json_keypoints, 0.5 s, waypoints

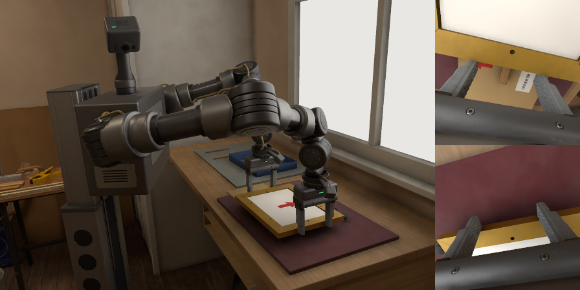R 595 -210 61, 1 -3 -100, -91 -42 0, 81. L 468 61 60, -2 3 -100, -91 -42 1, 80. Base. Camera 394 -1080 556, -6 96 -28, 100 5 -5
{"right": {"points": [593.3, -207.4, 180.7, 640.3, -189.5, 60.7, 549.0, -231.4, 60.7]}, "left": {"points": [471.0, 57.7, 179.5, 422.9, 40.5, 59.9, 513.8, 82.2, 59.2]}, "base": [0.0, 0.0, 0.000]}

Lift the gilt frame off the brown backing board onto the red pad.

{"right": {"points": [628.1, -279.2, 175.7, 673.3, -257.7, 55.7, 582.5, -300.3, 55.8]}, "left": {"points": [507.5, -26.8, 174.6, 462.1, -48.0, 54.6, 552.9, -5.9, 54.5]}}
